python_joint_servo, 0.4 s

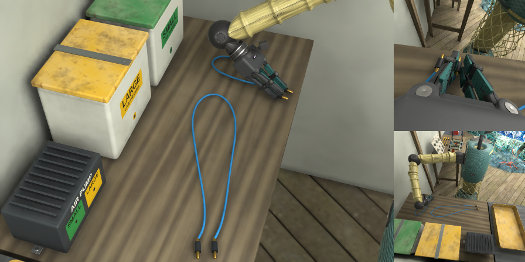R joints 106 55 50 91 129 110 -148, 588 -431 840, -82 6 -57, 6 100 1, 14. Torso joints 571. Base. Camera 302 726 1933, 29 -61 -74, -90 -43 0
arm.servo_j([1.846, 0.960, 0.875, 1.589, 2.254, 1.925, -2.580])
arm.gripper.move(0.014)
torso.move(0.571)
base.move(0.000, 0.000, 0.000)

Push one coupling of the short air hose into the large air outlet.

arm.servo_j([1.907, 1.038, 0.906, 1.664, 2.365, 1.789, -2.378])
arm.gripper.move(0.000)
